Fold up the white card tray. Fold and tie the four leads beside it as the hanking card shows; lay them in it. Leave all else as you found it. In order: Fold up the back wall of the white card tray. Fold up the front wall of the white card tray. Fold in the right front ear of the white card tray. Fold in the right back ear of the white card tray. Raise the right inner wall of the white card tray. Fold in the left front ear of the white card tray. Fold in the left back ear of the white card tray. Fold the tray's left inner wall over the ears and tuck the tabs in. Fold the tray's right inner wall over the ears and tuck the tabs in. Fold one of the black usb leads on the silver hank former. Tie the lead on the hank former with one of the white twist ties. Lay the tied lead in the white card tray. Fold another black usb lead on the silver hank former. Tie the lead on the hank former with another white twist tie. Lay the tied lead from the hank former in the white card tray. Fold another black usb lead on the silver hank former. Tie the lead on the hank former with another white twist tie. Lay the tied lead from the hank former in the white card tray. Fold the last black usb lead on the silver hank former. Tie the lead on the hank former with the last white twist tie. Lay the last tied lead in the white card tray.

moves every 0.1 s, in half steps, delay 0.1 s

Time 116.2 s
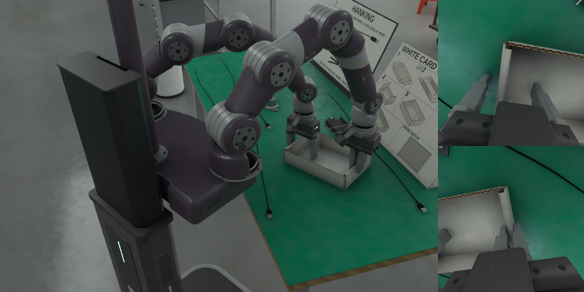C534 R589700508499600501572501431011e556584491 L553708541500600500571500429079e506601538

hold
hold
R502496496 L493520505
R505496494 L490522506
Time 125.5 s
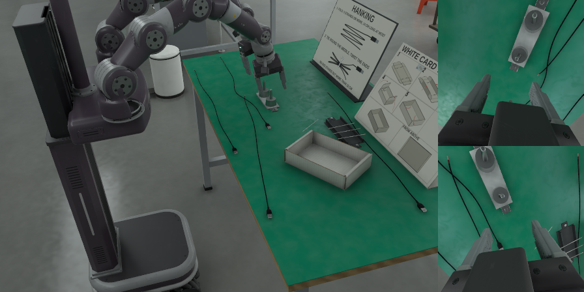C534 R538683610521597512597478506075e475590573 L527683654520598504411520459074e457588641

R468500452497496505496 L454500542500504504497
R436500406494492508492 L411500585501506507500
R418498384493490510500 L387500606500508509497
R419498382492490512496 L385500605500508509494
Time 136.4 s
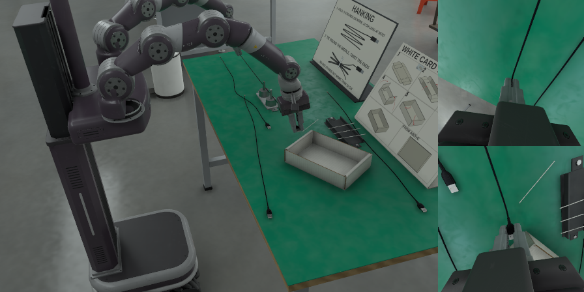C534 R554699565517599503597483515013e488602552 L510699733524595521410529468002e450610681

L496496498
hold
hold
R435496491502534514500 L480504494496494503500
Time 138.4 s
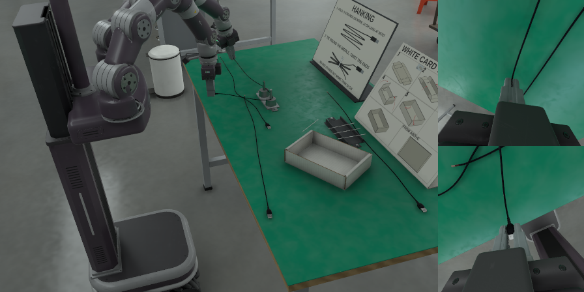C534 R482691641503600503476504403013e452588593 L501702731517597516412522458002e448609681

R565440623533564488500
R585430606539562486500
R602430590542564488500
R617436574543564491500
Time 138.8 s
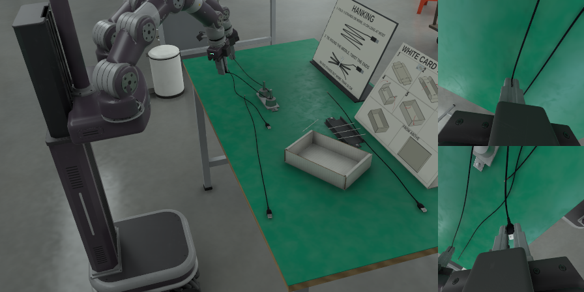C534 R497680660515596523442527424013e454592596 L501702731517597516412522458002e448609681

R627444559545566492500
R635462547547568495500
R637480539548570498500 L499496497
R623498527547560497500
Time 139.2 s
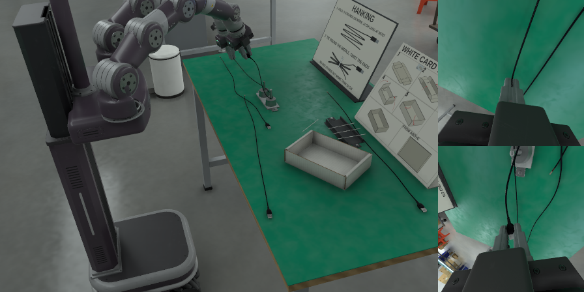C534 R524672671532586540416545471013e464603596 L501702731517597516412522458002e448609681

R599508517541546494500
R563518512533528492500
R533528515522514491500
R514548521519506489500
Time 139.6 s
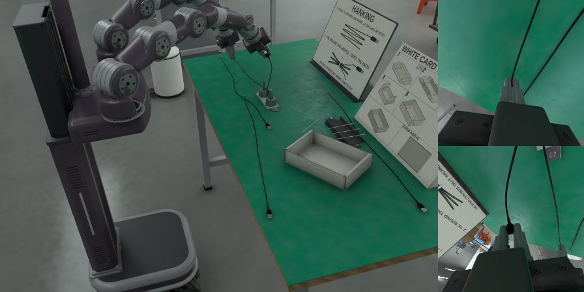C534 R539677675545574550414551501013e468614596 L502702731517597516412522458002e448609681

R504568527517502489500
R483578525507492490500
R455576517493482492500
R425562506471468496500
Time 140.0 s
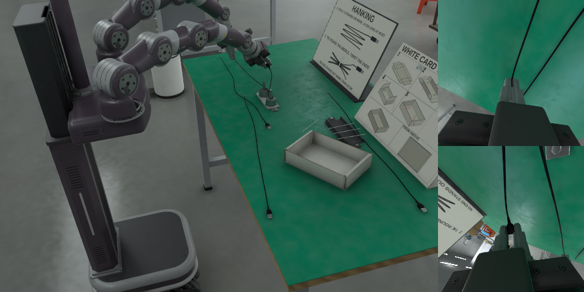C534 R536692680546569555417556499013e467625599 L502702731517597516412522458002e448609681

R404548494454454499500
R400524480445446501500
R406506463445442501500
R408498442444430500500
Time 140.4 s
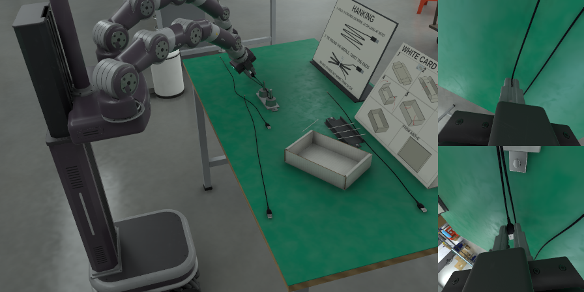C534 R515699676528588539431547445013e462619602 L502702731517597515412522458002e448609681

R408496421444418500500
R420496403448412500500
R436496388453410500500
R459496378459408501500
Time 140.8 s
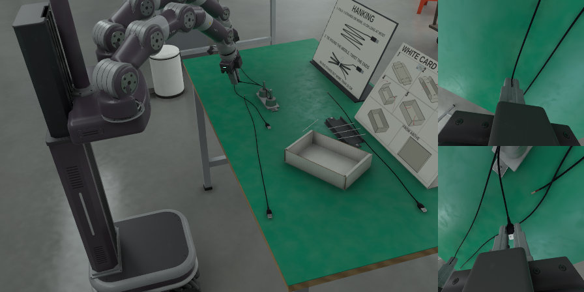C534 R500699656512598518481520404013e459605599 L502702731517597515412522458002e448609681

R481494375465408502500
R507492378472406502500
R526488383479406501500
R548482392486406497500
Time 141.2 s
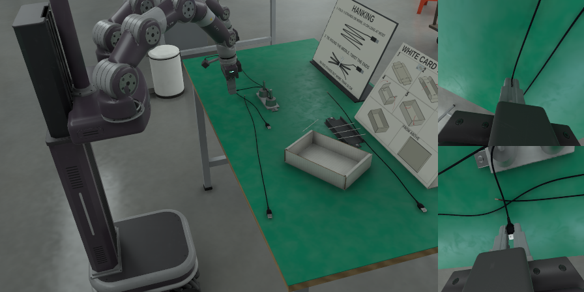C534 R503697632505600506546503411013e463596590 L502702731517597516412522458002e448609681

R568476407491406495500
R584468424495406488500
R596462444497406483500
R601466466498408477500
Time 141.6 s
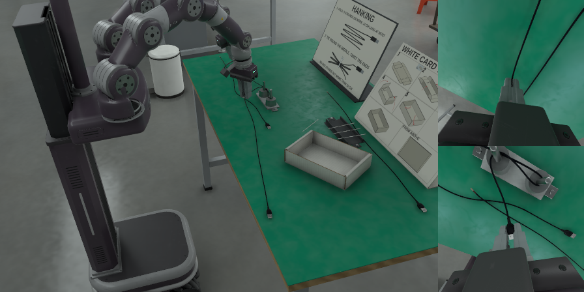C534 R518692619508599507588496452013e470593580 L502702731517597516412522458002e448609681

R602474485498408474500
R600484502496408469500
R598496514494410468500
R586508521494420468500
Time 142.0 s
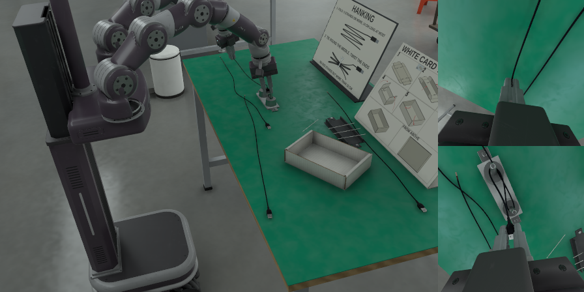C534 R539689619521597513596478516013e476599578 L502702731517597516412522458002e448609681

R571516523494432472500
R551522519496452478500
R532530512497472485500
R516538508498484490500
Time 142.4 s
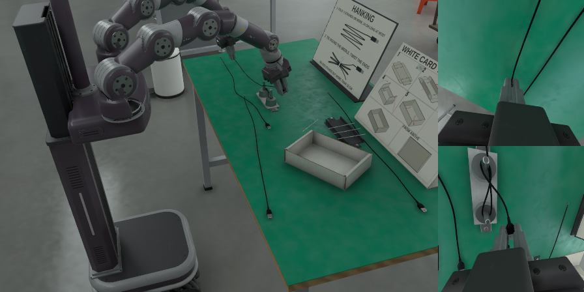C534 R550694623529594518580466550014e480609579 L502702731517597516412522458002e448609681

R503544511498488495500
R494544517499490497500
R487538520498492499500
R488522514
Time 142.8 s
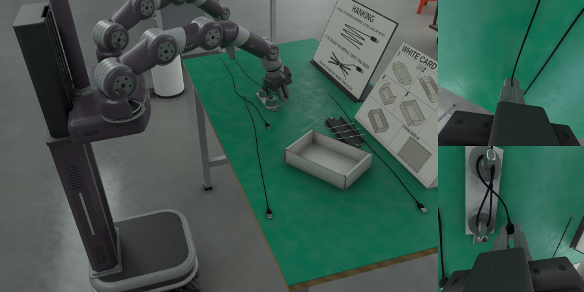C534 R549704627529594519575465557014e481617581 L502702731517597516412522458002e448609681

R494506504500498500500
hold
hold
hold
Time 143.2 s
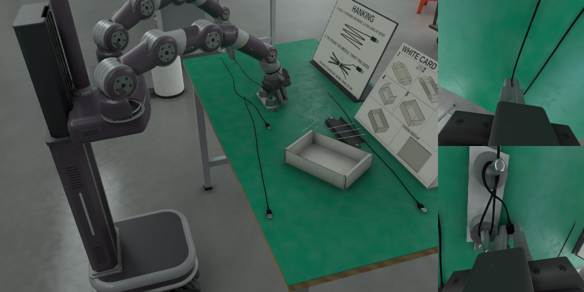C534 R549705628529594519574465557014e481618582 L502702731517597516412522458002e448609681

hold
R496496498
R495494497
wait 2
R499498497
